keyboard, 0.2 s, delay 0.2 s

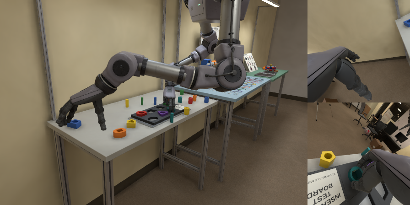R 124 450 1287, 0 100 0, -3 0 -100, 42, tips 15 18 124, 23 76 125, 5 75 125, -12 42 56, -28 39 51. L -207 266 601, -12 99 -4, 99 11 -11, 96, tips 15 12 123, 26 -105 124, 5 -106 125, -16 -106 122, -40 -102 103. Base. Camera 1340, 1 31 95, 100 -2 0

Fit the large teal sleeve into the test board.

R> r1 z14 thumb 0 -6 1 index 1 7 0 middle 0 6 0 ring 0 0 2 little 0 0 1
